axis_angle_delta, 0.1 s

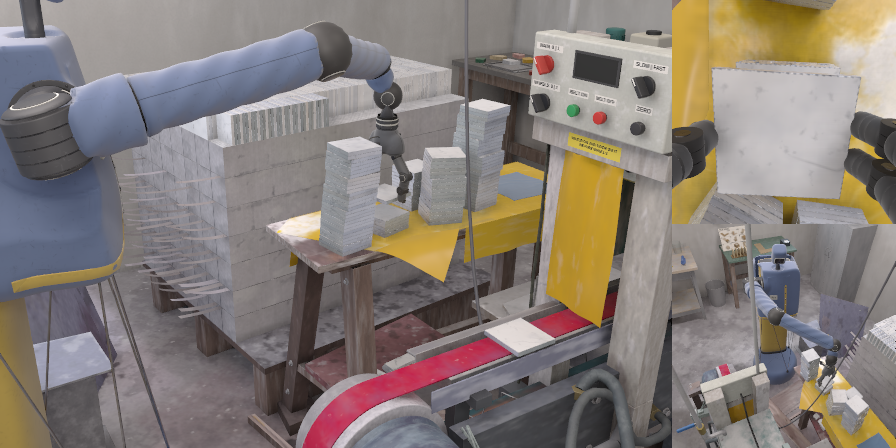R 877 234 936, -1 1 -100, -47 88 1, 94, tips 0 -60 177, 15 57 178, -15 57 178. Base. Camera 221 -1607 1655, 25 89 -39, 96 -27 -1

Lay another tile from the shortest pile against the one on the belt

position: 0.2 -0.2 0.2; rotation: -0.65 0.34 0.68 0.4; gripper: 7.9; thumb: 0.0 1.9 -0.1; index: 0.0 -1.7 -0.1; middle: 0.0 -1.7 -0.1
base: 0.0 0.0 0.0
